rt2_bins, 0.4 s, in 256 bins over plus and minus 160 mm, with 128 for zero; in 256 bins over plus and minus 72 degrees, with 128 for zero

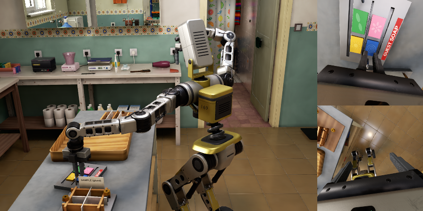R 356 -190 364, 0 0 -100, 0 -100 0, 110. L 81 753 59, 0 0 -100, -84 -55 0, 16. Base. Camera -1089 1285 831, 71 -61 -35, -66 -75 -3

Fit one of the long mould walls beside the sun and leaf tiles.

0 128 128 128 128 128 128 0 169 84 156 128 128 130 217 128 128 128
